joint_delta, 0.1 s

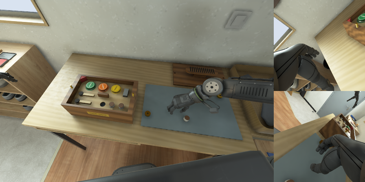R joints 88 77 -120 119 110 -37 -62, 355 -239 959, 0 1 -100, 11 99 1, 35, tips 13 16 104, 19 63 106, 5 63 105, -8 34 55, -18 33 50. L joints 125 86 -133 92 100 -46 -13, 500 479 1091, 0 0 -100, -97 26 0, 81, tips 13 10 103, 18 -89 104, 3 -90 105, -11 -90 102, -24 -88 86. Torso joints 836. Base. Head -9 54. Camera 125 -10 1496, 57 -9 -81, -15 -99 0

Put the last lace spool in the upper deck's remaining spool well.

R458536513424594424277500t499501500r500500500l500500500 L500499500500500500500500 B500500500 E501500
